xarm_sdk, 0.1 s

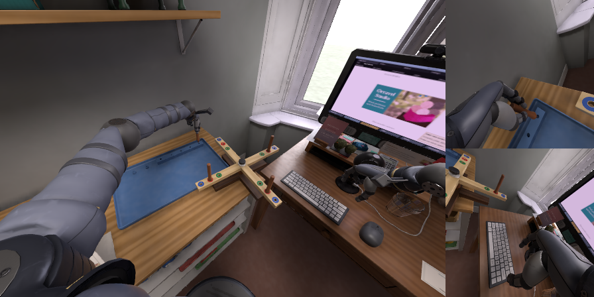R 538 -322 183, 0 0 -100, 95 30 0, 42, tips 15 8 124, 15 86 125, 7 44 74, -10 40 66, -22 39 59. L 761 377 127, 0 0 -100, -93 -36 0, 6, tips 16 -36 124, 24 -55 126, 6 -58 125, -10 -41 57, -21 -40 52. Base. Head 17 43. Camera 129 25 639, 70 22 -68, 30 -96 0
right.set_servo_cartesian([537.7, -321.6, 183.2, 180.0, 0.2, 107.3])
right.set_gripper_position(371)
right.move_thumb(15.1, 7.9, 124.2)
right.move_index(15.5, 85.8, 125.5)
right.move_middle(6.5, 43.8, 74.0)
right.move_ring(-9.6, 39.8, 66.1)
right.move_little(-21.5, 39.1, 59.2)
left.set_servo_cartesian([760.8, 376.8, 126.5, -179.9, -0.1, -68.8])
left.set_gripper_position(50)
left.move_thumb(16.0, -35.8, 123.9)
left.move_index(23.8, -54.6, 125.5)
left.move_middle(5.8, -58.4, 125.0)
left.move_ring(-9.5, -40.9, 57.5)
left.move_little(-21.4, -40.4, 52.3)
base.move(0.0, 0.0, 0.0)
head.move(17.2, 42.8)

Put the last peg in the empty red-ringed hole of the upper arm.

right.set_servo_cartesian([537.8, -321.6, 183.3, 179.9, 0.2, 107.3])
right.set_gripper_position(370)
right.move_thumb(15.2, 8.2, 124.2)
right.move_index(15.5, 85.9, 125.5)
right.move_middle(6.5, 43.7, 73.6)
right.move_ring(-9.7, 39.7, 66.1)
right.move_little(-21.3, 39.1, 59.3)
left.set_servo_cartesian([760.7, 376.3, 127.8, -180.0, -0.1, -68.9])
left.set_gripper_position(0)
left.move_thumb(16.9, -47.6, 120.2)
left.move_index(21.9, -48.7, 123.2)
left.move_middle(6.0, -51.8, 122.4)
left.move_ring(-10.0, -41.4, 56.9)
left.move_little(-21.4, -41.4, 51.3)
head.move(17.3, 42.8)
